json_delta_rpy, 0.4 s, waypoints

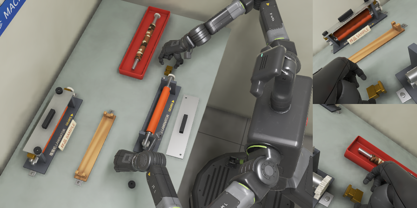R 501 -245 42, 2 12 -99, 100 1 2, 28, tips 15 17 124, 15 76 126, 6 43 74, -10 41 66, -22 39 60. L 502 247 43, 3 -11 -99, -100 3 -4, 28, tips 15 -17 124, 15 -76 125, 6 -44 74, -10 -41 66, -22 -39 60. Base. Camera 219 784 1456, 16 -49 -85, -95 -33 1

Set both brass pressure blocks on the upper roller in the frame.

{"right": {"position": {"x": -1.8, "y": 1.0, "z": -16.5}, "rotation": {"roll": -0.5, "pitch": 1.0, "yaw": -0.5}, "grip": 0.19, "thumb": {"thumb_x": 0.1, "thumb_y": 6.6, "thumb_z": 0.0}, "index": {"index_x": 0.0, "index_y": -8.7, "index_z": 0.0}, "middle": {"middle_x": -0.8, "middle_y": 0.0, "middle_z": -0.4}, "ring": {"ring_x": -0.1, "ring_y": 0.1, "ring_z": -0.4}, "little": {"little_x": 0.5, "little_y": 0.5, "little_z": -0.4}}, "left": {"position": {"x": -0.5, "y": -1.7, "z": -17.0}, "rotation": {"roll": 0.5, "pitch": 2.3, "yaw": 0.7}, "grip": 0.21, "thumb": {"thumb_x": 0.0, "thumb_y": -5.0, "thumb_z": 0.0}, "index": {"index_x": 0.0, "index_y": 6.2, "index_z": 0.0}, "middle": {"middle_x": 0.0, "middle_y": -0.1, "middle_z": -0.4}, "little": {"little_x": 0.3, "little_y": 0.0, "little_z": 0.1}}, "base": {"forward": 0.0, "left": 0.1, "turn_left": 0.0}}
